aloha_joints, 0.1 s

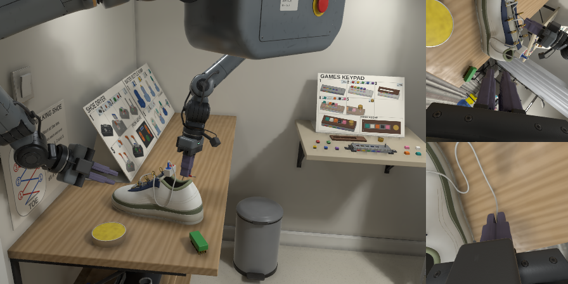R joints 63 30 -116 88 -38 -16 117, 385 -120 75, 2 21 -98, 42 -89 -18, 5. L joints 50 63 -102 98 -26 33 -53, 306 195 185, -14 -83 -54, 22 -55 80, 12. Torso joints 645. Base. Camera -542 642 648, 68 -64 -36, -68 -73 3
[0.876, 1.107, -1.772, 1.706, -0.459, 0.572, -0.924, 0.13, 1.094, 0.521, -2.021, 1.532, -0.667, -0.277, 2.043, 0.05, 0.645, 0.000, 0.000, 0.000]

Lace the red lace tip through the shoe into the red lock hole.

[0.877, 1.108, -1.772, 1.707, -0.459, 0.573, -0.924, 0.13, 1.091, 0.509, -1.945, 1.432, -0.713, -0.094, 2.097, 0.03, 0.645, 0.000, 0.000, 0.000]
